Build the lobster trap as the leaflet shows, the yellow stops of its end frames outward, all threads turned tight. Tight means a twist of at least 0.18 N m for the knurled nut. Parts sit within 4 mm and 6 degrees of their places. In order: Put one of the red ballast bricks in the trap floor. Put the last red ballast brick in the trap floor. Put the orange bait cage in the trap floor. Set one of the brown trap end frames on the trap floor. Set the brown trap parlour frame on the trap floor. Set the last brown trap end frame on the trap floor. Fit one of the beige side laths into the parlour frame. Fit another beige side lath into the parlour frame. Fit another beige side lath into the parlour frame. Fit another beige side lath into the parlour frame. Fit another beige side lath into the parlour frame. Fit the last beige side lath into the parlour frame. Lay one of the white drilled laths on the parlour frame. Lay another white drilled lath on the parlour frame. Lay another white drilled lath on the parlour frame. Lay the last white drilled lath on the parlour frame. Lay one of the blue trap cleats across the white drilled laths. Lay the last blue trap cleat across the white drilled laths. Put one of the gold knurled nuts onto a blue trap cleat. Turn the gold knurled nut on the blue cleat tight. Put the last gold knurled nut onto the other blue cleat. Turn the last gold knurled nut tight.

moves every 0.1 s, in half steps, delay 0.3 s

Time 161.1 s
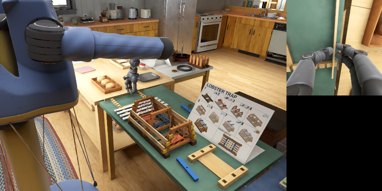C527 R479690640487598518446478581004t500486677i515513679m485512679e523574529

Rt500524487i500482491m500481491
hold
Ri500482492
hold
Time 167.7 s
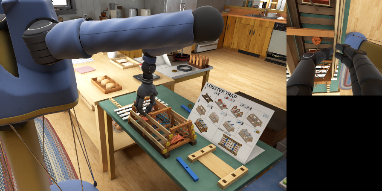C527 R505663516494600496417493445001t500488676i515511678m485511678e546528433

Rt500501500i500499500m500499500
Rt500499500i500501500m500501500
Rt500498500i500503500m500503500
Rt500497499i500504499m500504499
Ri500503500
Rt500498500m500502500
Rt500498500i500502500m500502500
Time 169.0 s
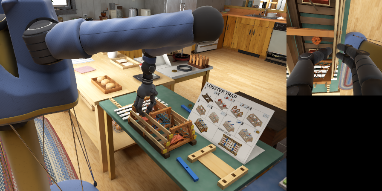C527 R505663516494600496417493445013t500481677i515517678m485517678e546528433

R495476509e495490485
R495488507
hold
hold
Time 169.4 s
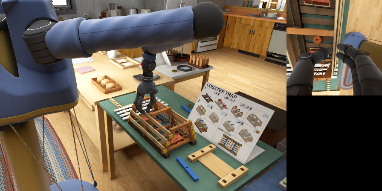C527 R505659516494600496417493445014t500481677i515517678m485517678e545525433

hold
R496498503t500499500i500501501m500501501
Rt500489504i500511504m500511504
Rt500468507i500530506m500530506
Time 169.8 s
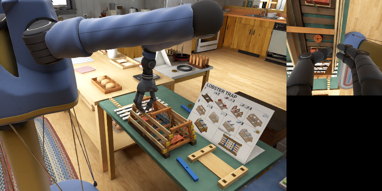C527 R505657517494600496417493445014t500481677i515517678m485517678e545523434

Rt500446504i500553504m500553504
Rt500444497i500553498m500554498
Rt500461493i500538494m500538494
Rt500480494i500523494m500523494
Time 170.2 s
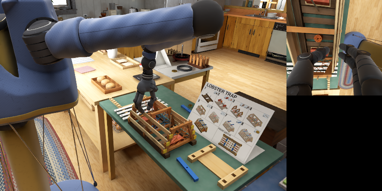C527 R505657517494600496417493445040t500468681i515530682m485530682e545523434

Rt500491497
hold
R497498505500504500500t500503499i500497499m500496499
R495490527500526500500t500512500i500489500m500488500
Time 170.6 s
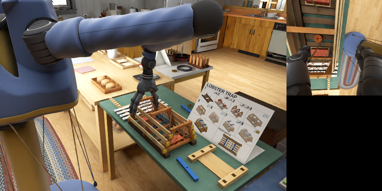C527 R505657517494600496417493445151t500411678i515585680m485585680e545523434

R491480550500548498500t500512500i500489500m500489500
R490474567500562498500t500510500i500489500m500489500
R490474571502566498500t500507500i500490500m500489500e502500522
R488472571502568498500t500506500i500490500m500489500
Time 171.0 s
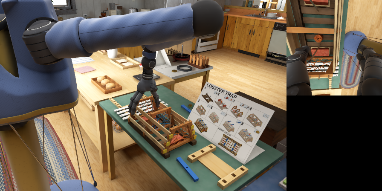C527 R505656519494600496413493451147t500414677i515584679m485583678e545523435

R490472569502568498500t500506500i500490500m500489500
R490476569502568498500t500507500i500489500m500489500
R488482569500568498500t500507500i500489500m500489500e502506534
R488488571500568498500t500508500i500489500m500489500
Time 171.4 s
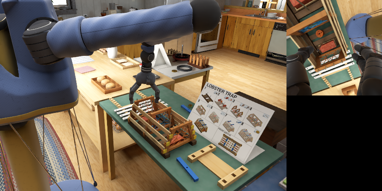C527 R504651533494600499400494496121t500426677i515570679m485569678e546521446

R489494573500568498500t500508500i500489500m500489500
R488500571500570498500t500509499i500489498m500488495
R490500571500566498500t500509499i500488492m500488490e499522543
R490502571500550498500t500509500i500488487m500487483e498516545
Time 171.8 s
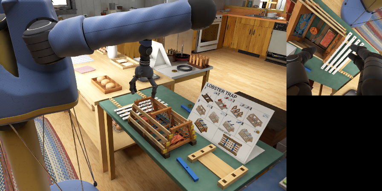C527 R502647546496600501408496539102t500433677i515558679m485557678e546521458

R488506571500530498500t500509500i500488485m500489487
R489522565t500512493i500489490m500490493
R490540557t500512488i500490495m500490498
R492552548502500500500t500512484i500491498m500489499
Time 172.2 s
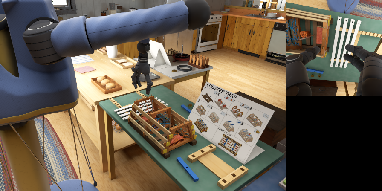C527 R501647563498600502440497580071t500445677i515540671m485538668e545524472

R494558544t500511488m500494499
R493560542t500509494i500494500m500496500e497548529
R491560542t500507498i500495500m500498500
R492558544t500505500
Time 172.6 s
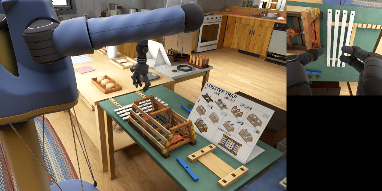C527 R499654575498600501444498583042t500461665i515527660m485525660e543530485

R491560542t500504500
R493560542
R491560542t500504499i500498499m500498499
R491560542t500504500i500501500m500499500e491546528
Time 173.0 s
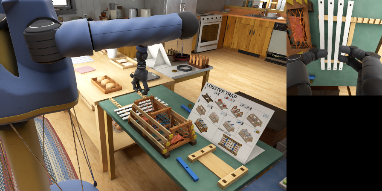C527 R498667584498600501444498583027t500471658i515521660m485521660e541539495

R493558542t500502499i500499499m500498499
R493554540t500504499i500496499m500496499
R494548534t500501501i500500501m500501501
R495528519i500502501m500502501
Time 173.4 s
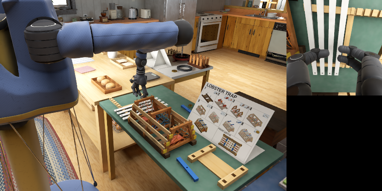C527 R497680593498600502444497583022t500476658i515520660m485520660e538549504

hold
hold
hold
hold
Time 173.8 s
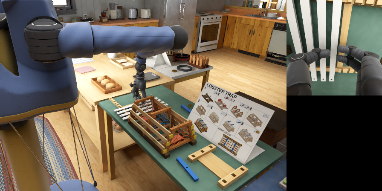C527 R497690600498600502444497583019t500478659i515519660m485519660e535556511

hold
hold
hold
hold
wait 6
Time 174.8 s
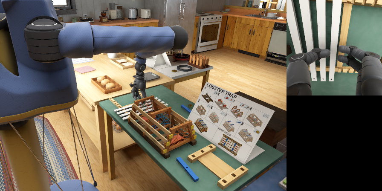C527 R497690599498600502444497583020t500478659i515521660m485520660e536556510

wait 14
R498502500
hold
hold
hold
R496508501
R494516499500502498500
R494520499
R496518501
